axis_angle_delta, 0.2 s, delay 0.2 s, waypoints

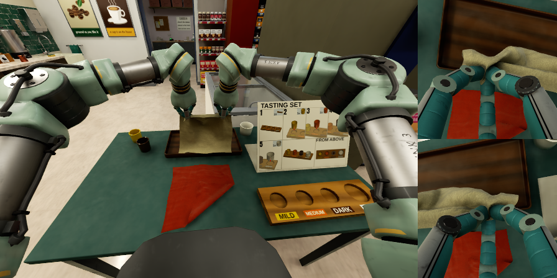R 648 -116 234, 43 -1 -90, -60 -75 -28, 1, tips 0 -6 148, 9 7 148, -7 6 149. L 652 38 235, 43 -1 -90, 56 -78 28, 0, tips 0 6 148, 9 -7 149, -5 -3 147. Base. Head -5 38. Camera 113 -8 523, 78 -7 -62, -9 -100 0

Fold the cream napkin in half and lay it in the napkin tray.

right position: 6.6 -0.2 -5.9; rotation: -0.16 -0.99 0.00 1.9; gripper: 0.1; thumb: 0.0 1.4 -0.7; index: -1.5 -1.0 -0.9; middle: 1.5 -1.1 -1.0
left position: 6.6 -0.2 -5.9; rotation: -0.02 -1.00 -0.02 1.9; gripper: 0.1; thumb: 0.0 -1.3 -0.7; index: -1.6 1.1 -1.0; middle: 1.3 0.7 -0.8
base: 0.0 0.0 0.0
